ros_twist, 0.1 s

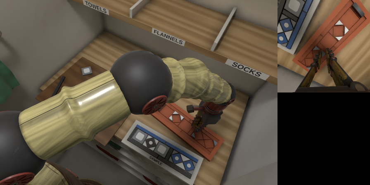R 650 -361 50, 0 1 -100, 83 55 0, 17. Base. Camera 193 -290 845, 49 27 -83, 52 -85 3

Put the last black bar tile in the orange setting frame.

twist: {linear: {x: -0.072, y: 0.214, z: 0.031}, angular: {x: 0.01, y: 0.00, z: 0.09}}
gripper: {position: 0.021}
cmd_vel: {linear: {x: 0.000, y: 0.000}, angular: {z: 0.00}}
